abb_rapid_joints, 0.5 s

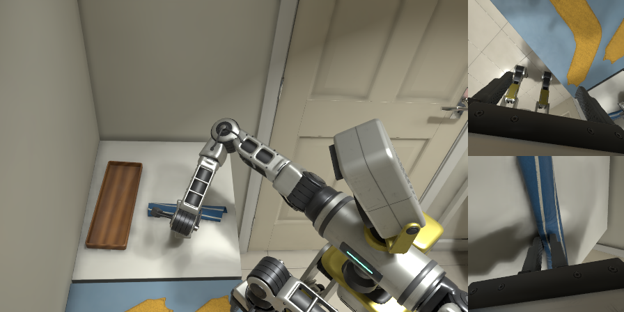R joints -52 91 28 115 -116 107 69, 224 -520 21, -44 -52 -73, -48 -56 68, 15. L joints 111 3 -85 79 -70 100 -101, 400 -54 252, 0 0 -100, 0 -100 0, 110. Torso joints 340. Base. Camera 771 169 1170, -52 -49 -70, -74 66 9
T_ROB_R: MoveAbsJ [-52.5,91.1,27.6,115.2,-115.7,107.4,69.3], vmax, fine, tool0;
T_ROB_R: g_MoveTo 15.1;
T_ROB_L: MoveAbsJ [111.5,3.3,-84.9,79.4,-69.8,99.8,-101.2], vmax, fine, tool0;
T_ROB_L: g_MoveTo 110.0;
Set_torso [340.0];
Set_base [0.0,0.0,0.0];

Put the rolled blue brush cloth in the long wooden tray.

T_ROB_R: MoveAbsJ [-48.1,79.3,38.8,118.9,-117.6,114.9,59.4], vmax, fine, tool0;
T_ROB_R: g_MoveTo 37.2;
Set_base [-0.1,0.1,0.0];
